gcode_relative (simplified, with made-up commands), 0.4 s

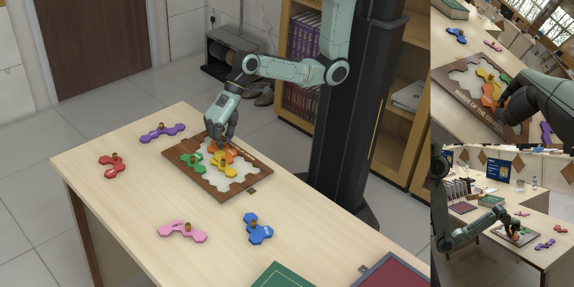R 492 -38 38, 2 2 -100, 99 14 2, 4, tips 19 38 148, 22 69 150, 8 54 76, -14 52 68. Camera 1252 882 940, -49 -62 -60, -78 63 -1

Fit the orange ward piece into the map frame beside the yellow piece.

G91 G1 X-0.3 Y-0.1 Z3.9 A0.0 B0.0 C0.0 S7.6
M100 (thumb) 0.6 -4.6 0.7
M100 (index) -0.2 4.7 0.7
